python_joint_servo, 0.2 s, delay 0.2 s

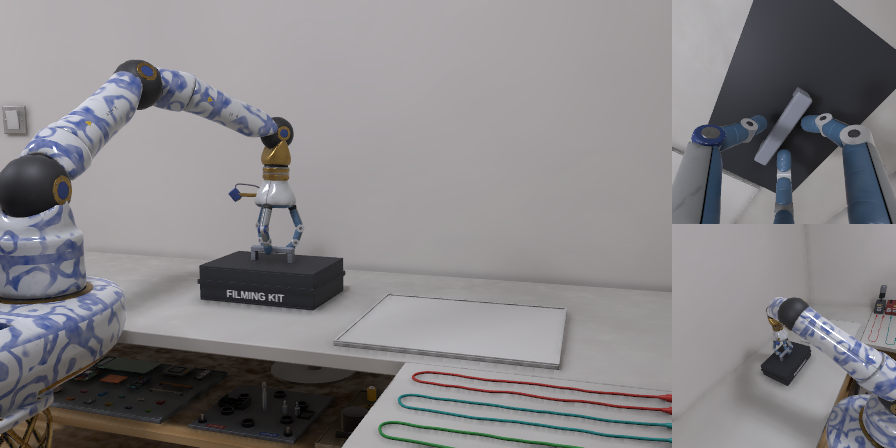R joints -4 54 -43 73 34 71 -39, 577 -187 111, -8 1 -100, 100 -2 -8, 46, tips 0 -31 146, 27 15 146, -27 16 146. Torso joints 526. Base. Camera -861 -835 401, 93 33 -15, 33 -94 -1
arm.servo_j([-0.071, 0.941, -0.742, 1.271, 0.585, 1.232, -0.673])
arm.gripper.move(0.046)
arm.move_thumb(0.000, -0.031, 0.146)
arm.move_index(0.027, 0.015, 0.146)
arm.move_middle(-0.027, 0.016, 0.146)
torso.move(0.526)
base.move(0.000, 0.000, 0.000)

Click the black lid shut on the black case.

arm.servo_j([-0.113, 0.836, -0.813, 1.306, 0.554, 1.315, -0.688])
arm.move_middle(-0.027, 0.015, 0.146)
torso.move(0.527)
